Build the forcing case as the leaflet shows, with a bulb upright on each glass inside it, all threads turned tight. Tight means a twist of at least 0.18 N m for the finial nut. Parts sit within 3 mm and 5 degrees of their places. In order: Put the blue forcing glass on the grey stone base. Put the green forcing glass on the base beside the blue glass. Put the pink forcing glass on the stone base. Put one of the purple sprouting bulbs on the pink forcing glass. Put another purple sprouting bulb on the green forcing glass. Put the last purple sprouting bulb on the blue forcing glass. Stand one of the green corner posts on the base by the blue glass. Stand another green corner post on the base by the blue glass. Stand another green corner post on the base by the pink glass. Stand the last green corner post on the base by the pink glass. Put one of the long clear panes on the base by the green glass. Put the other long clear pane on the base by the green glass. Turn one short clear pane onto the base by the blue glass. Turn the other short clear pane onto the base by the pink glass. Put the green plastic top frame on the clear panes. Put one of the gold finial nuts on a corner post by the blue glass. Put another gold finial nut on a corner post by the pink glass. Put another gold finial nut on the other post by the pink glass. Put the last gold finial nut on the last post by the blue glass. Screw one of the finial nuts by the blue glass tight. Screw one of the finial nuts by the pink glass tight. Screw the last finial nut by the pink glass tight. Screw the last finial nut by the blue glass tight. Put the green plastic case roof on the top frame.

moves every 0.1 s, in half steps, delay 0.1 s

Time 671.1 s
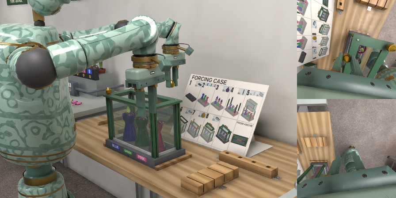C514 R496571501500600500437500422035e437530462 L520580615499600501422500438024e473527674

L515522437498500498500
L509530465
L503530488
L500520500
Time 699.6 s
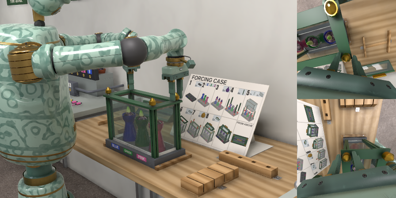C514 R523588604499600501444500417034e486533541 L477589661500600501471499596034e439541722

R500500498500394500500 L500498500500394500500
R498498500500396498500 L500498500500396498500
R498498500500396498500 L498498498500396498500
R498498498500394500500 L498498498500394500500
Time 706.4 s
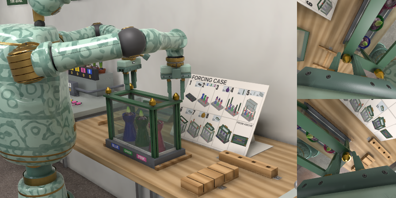C514 R523588604499600501599501513034e486526542 L477589661501600500447501415034e438530722

R498498500500438500500 L500498498500436500500
R500498500500478500500
R500500500 L498500500
hold
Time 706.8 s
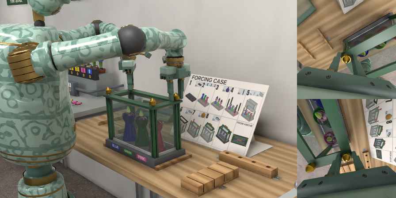C514 R523588604499600500582500557034e485525543 L477589660500600501492501400034e438527721

hold
hold
R498498500502500500484 L500500500500500500484
hold
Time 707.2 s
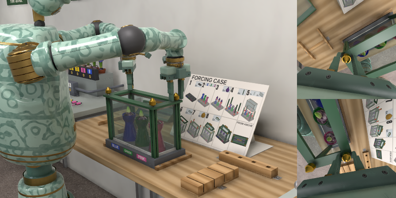C514 R523588604499600500582500557034e485525543 L477589660500600501492501400033e438527721

R500498498500500500500
hold
R500500500500526500500 L498498500500526500494
R498500500500570500494 L498498500500570500500
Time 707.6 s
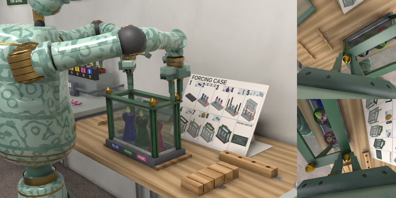C514 R523588604499600501583500555023e485525542 L477589661500600501490501401023e438527721

R498500500498600500500 L498498500500600500500
R498500500498612500500e502514500 L498498500500612500500
R500500498498612500500 L498500500502612502500
R500500498500612500500 L500500500502612502500
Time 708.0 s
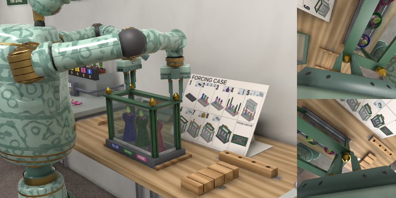C514 R523588604500600500599501485023e486527542 L477589661501600500426500433023e438531722

R498500498500612500500 L500500500502612500500
R498500500498612500500 L498500500502612500500
R498500500498614500500 L498500502502614500500
R498500500498614500500 L498500502502614500500
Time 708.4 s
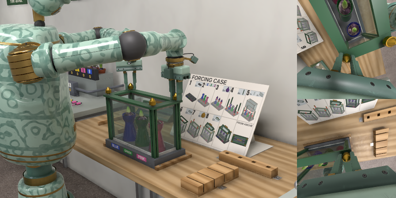C514 R523588604500600500555500417023e486529542 L477589660500600500400500510023e438535722

R498500498498612500500 L500500500502612500500
R498500498498614500500 L500500500502612500500
R498500498498614502500 L500500500502614500500
R498500500498614502500e500520504 L498500502502614500500
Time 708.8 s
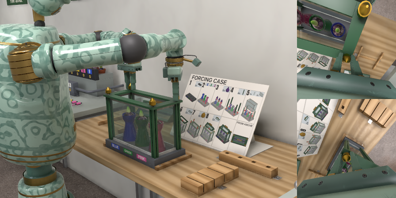C514 R523588604500600500475500403023e486531542 L477589660501600500440500580023e438539722

R498500500498614500500 L498500502502614500500
R498500500500612500500 L498500502502614500500
R498498498500612500500 L500500500504612500500
R498498500500612502500 L500500500504612500500
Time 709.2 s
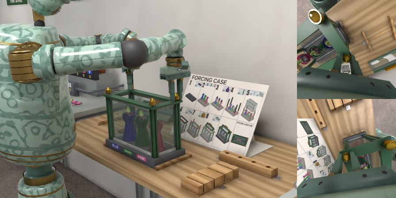C514 R523588604500600500412499453023e486535542 L477589661501600500520500598023e438544722

R500498500500614502500 L500500500502614500500
R498498500500612500500 L498500502502612500500
R498498500500588500500 L498500502502586500500
R498498500500544500500 L498500500502544500500
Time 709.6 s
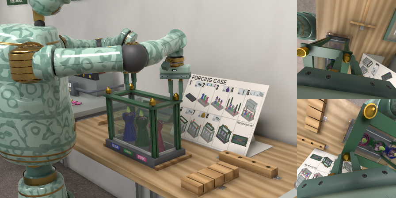C514 R523588604499600500406499533023e487538542 L477590661501600500585500552023e438549721

R498498500500512500511 L500500500502512500511
hold
hold
hold
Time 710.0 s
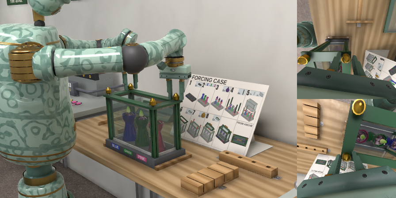C514 R523588604499600500410499543034e487539542 L477590661501600500590499543034e439550721

R500500500500476500500 L498498498500476500500
R500500500500434500500 L498498498500434500500
R500500498500404500500 L498500500500406500500
R498498498500396500500 L498500500500396500500
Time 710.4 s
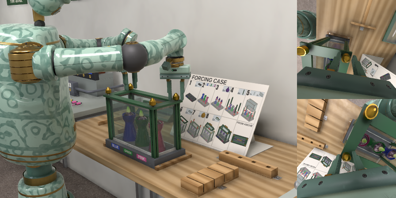C514 R523588604499600500401499513034e487538542 L477590661501600501573499569034e439548721

R498498500500394502500 L500498500500394498500
R500498500500396500500 L500498500500394498500
R500500500502396500500 L498498498500394500500
R500500498502394500500 L498498498500396500500
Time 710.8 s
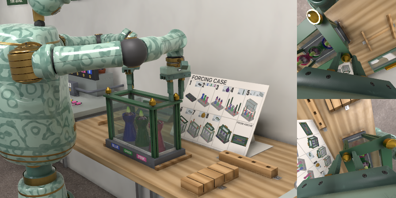C514 R523588604499600499421499439034e486534542 L477590661501600501503499600034e439543722

R500498498500394500500 L500498498500396500500
R498498500500394500500 L500498500500394498500
R498498502500394500500e498492500 L498498500500394498500
R498500500500396500500 L498500500498396500500
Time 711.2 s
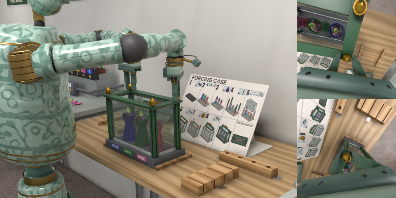C514 R523588604499600500487499401034e486531542 L477590661501600501432499573034e439539722

R498500498502394500500 L500500500498394500500
R500498498502394500500 L500498500500394500500
R500498500500394500500 L498498498500394500500
R500498500500394500500 L498498498500394500500
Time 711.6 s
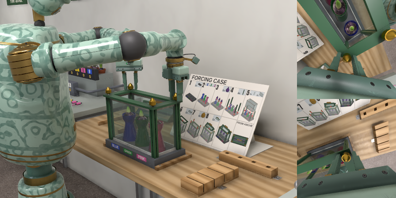C514 R523588604500600500561500421034e486529542 L477589661500600501400500503034e438535722

R498500500502396500500 L500500500500396500500
R500500500502396500500 L500498498500396500500
R500498498500394500500 L498498498500394500500
R498498500500394500500 L498498500500394500500
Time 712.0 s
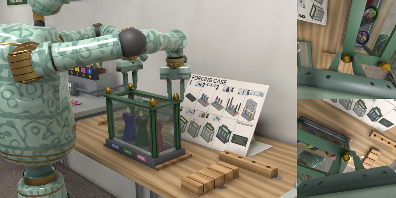C514 R523588604499600500599501487034e486527542 L477590660500600501427500432034e438531722

R498498500500418500500 L500500500500418498500
R500498500500462500500 L500500500500462498500
R500500500500490500500
R498500500
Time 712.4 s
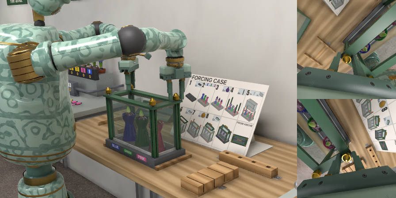C514 R523588604499600500594500534034e485526543 L477590661500600501466501406034e438528721

L498498500500500500500
hold
hold
R500498498502500500484 L500500498500500500484
hold
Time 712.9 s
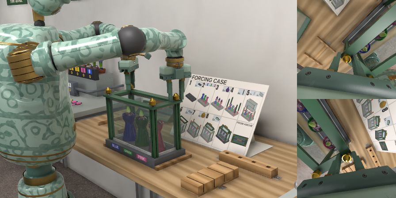C514 R523588604499600500594500534034e485526543 L477590661500600501467501406034e438528722

R498500500500500500500
hold
R498500500500526500494 L498498500500526500494
R500500500500570500500 L498498500500570500500
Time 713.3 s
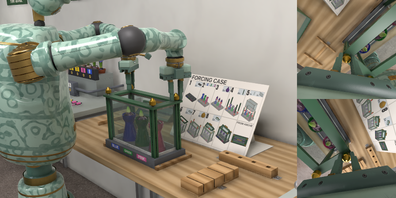C514 R523588604500600500594500534023e485526542 L477590660500600501467501406023e438528721

R500500500500600500500e502514498 L500498500500600500500
R500500500500612500500 L500498500500612502500
R500500498500614500500 L498498500500614502500
R498500498500612500500 L498498500502612500500
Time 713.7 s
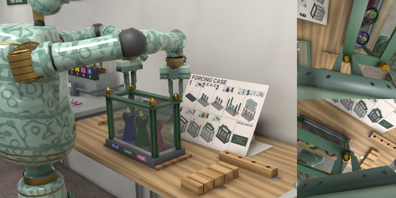C514 R523588604500600500595501470023e486528542 L477590660500600500416500445023e438532722

R498500498500614500500 L498500500502614500500
R498500500498612500500 L498500500502612500500
R498500500498614500500 L498500502502614500500
R498500500498614500500 L500500502502614500500
